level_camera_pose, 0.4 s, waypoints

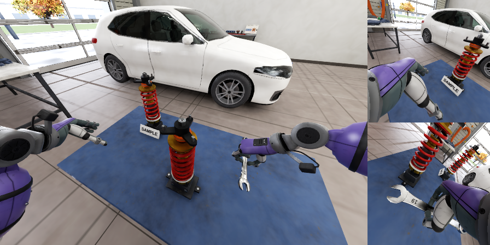R 233 427 262, 1 100 4, -90 -1 43, 6, tips 17 31 108, 18 59 107, 6 45 63, -10 43 56. L -306 316 311, 49 77 42, 66 -1 -75, 96, tips 15 12 123, 21 -105 124, 4 -106 126, -12 -107 122. Base. Camera 1266, 0 65 76, 100 0 0
R558607315501600504410499543006t500500500i500500500m500500500r500500500 L423579328549577542566499425096t500500500i500500500m500500500r500500500 B500500500

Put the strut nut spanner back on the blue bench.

R565624306501600504409499542000t501510493i501494498 Lt499501500i500499499m500499500
